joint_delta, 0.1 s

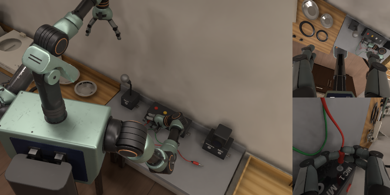R joints 14 22 65 74 -75 -96, 545 -245 38, 28 73 -62, 11 62 78, 7, tips 0 -12 128, 12 11 129, -12 12 130. L joints 111 -21 3 8 -113 113, 623 10 535, 0 0 -100, 0 -100 0, 126, tips 0 75 145, 12 -74 147, -12 -74 147. Torso joints 870. Base. Camera -461 -329 1327, 68 7 -73, 17 -98 7

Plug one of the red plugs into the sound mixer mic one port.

R504499495499500498493t500515491i500487493m500486492 L500500499500500500500 B500500500
